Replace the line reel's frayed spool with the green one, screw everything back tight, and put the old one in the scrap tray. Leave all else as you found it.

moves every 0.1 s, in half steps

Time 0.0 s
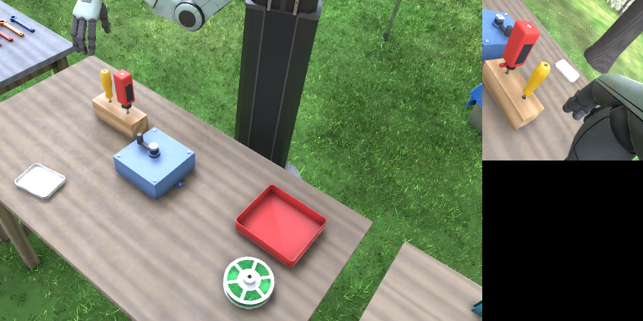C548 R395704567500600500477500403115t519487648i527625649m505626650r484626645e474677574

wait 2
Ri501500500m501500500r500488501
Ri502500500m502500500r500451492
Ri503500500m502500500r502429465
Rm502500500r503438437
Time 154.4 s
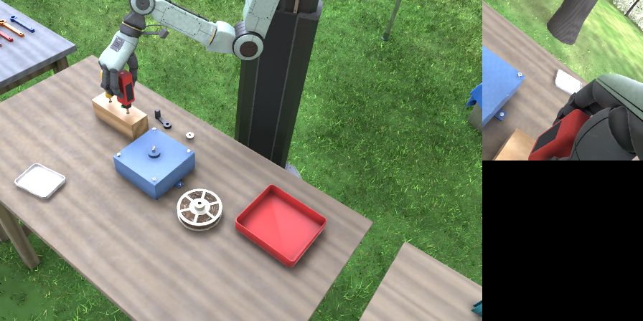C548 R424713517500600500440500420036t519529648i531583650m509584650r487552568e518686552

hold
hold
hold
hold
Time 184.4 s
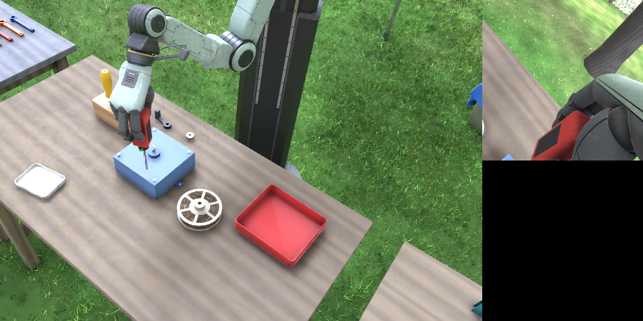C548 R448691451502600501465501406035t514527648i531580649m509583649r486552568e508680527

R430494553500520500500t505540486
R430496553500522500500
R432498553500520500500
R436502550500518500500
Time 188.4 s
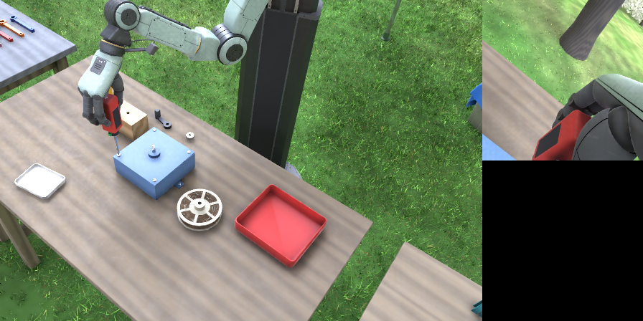C548 R426697467503600499447501415035t513528648i531580649m509584649r486552567e502679533

R502522500
hold
hold
hold
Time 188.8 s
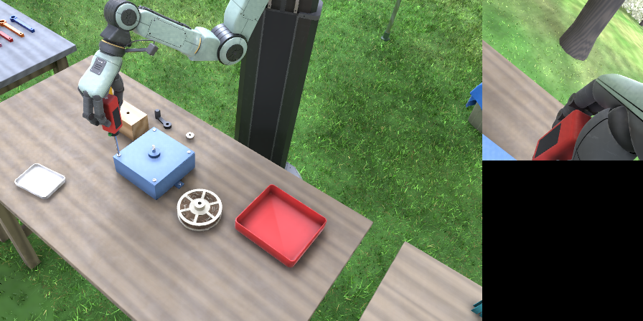C548 R426697467503600499447501415035t513528648i531580649m509584649r486552567e502679533

R502522500
hold
hold
hold
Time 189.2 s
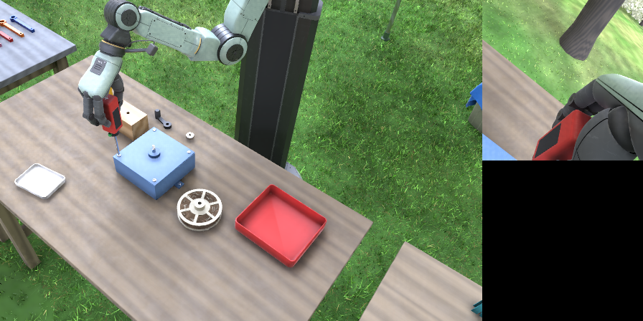C548 R426697467503600499447501415035t513528648i531580649m509584649r486552567e502679533

R502522500
hold
hold
hold
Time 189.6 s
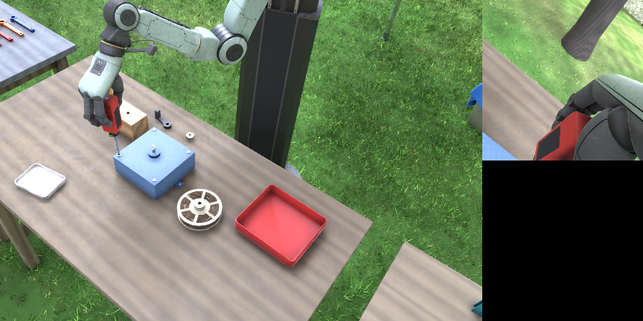C548 R426697467504600499448501414034t509528647i531578649m510584649r486553568e502679533

Rt515544484i497483494m497478492
R500522500t515543486i497483495m497479493
hold
Rt514541486i497484495m498480493
Rt514540487
Rt513539488i498485495m498481494
Rt513538488
R500522502
R500514502m498482494
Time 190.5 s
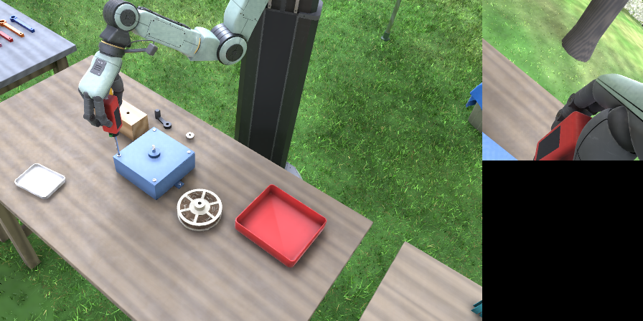C548 R427697467504600499448501414035t509528647i532578649m509584649r486552567e502679533

R500500502
R500494502500496500500
R500492502500482500500
R502488502500472502500
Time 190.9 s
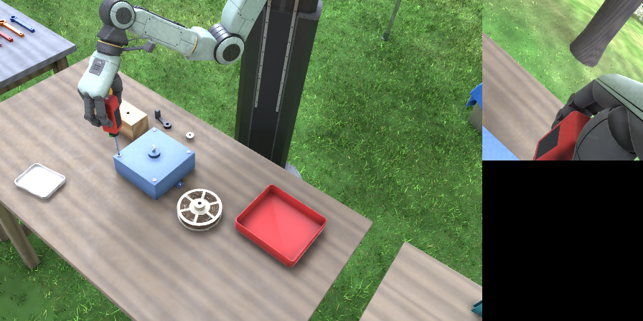C548 R427697467505600500457502410035t512528648i531579650m508584649r486552568e500679533

R502486502500468502500
R502480500500476500500
R502474500500490498500t507539487i497482494
R499472516500502500500
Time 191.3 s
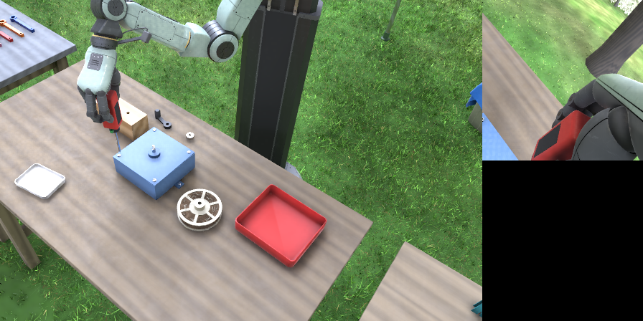C548 R427692468504600500470501405036t514527648i531580650m508583649r486552568e496676532

R499482544500510500500t505539487m499482493
R500492564500518500500
R499496566500526500500
R499500566500532500500
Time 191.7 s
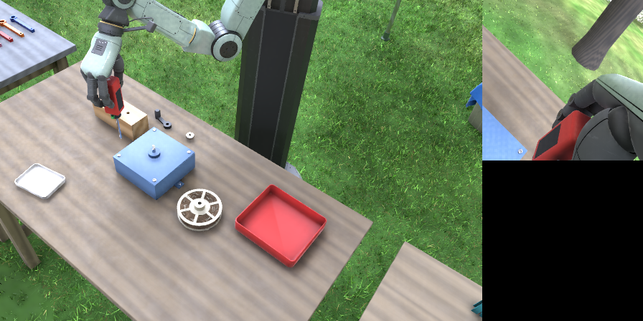C548 R426691481504600499455501411035t513528648i531580650m508584649r486552568e499679537

R497502574500534500500
R496502584500534500500t505539487
R498502588502534500500
R498502584502534500500
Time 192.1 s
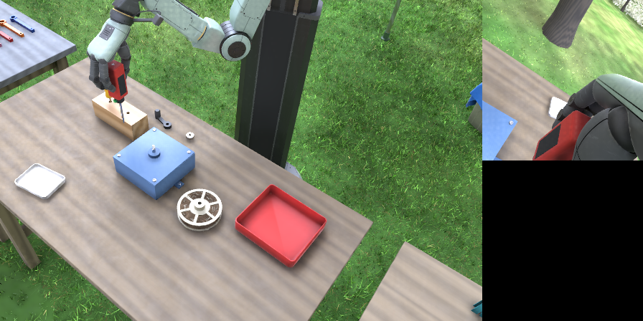C548 R425692499504600498433501425035t512528648i531580649m508584649r486552567e507683544

R499500574500534500500
R497504566500530500500
R498510562502520500500t505539487
R499510548502512500500
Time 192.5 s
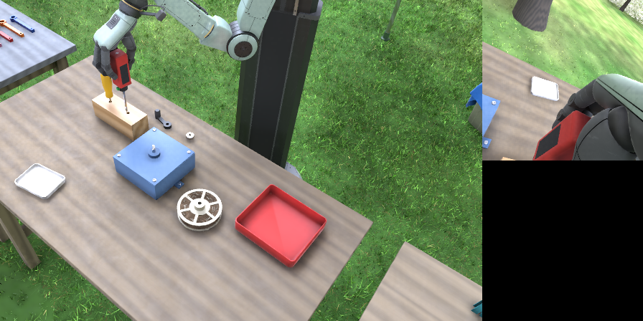C548 R425693514503600497420500440035t511528648i531580649m508584649r486552567e513685549

R500504522
hold
Rt504538487
hold
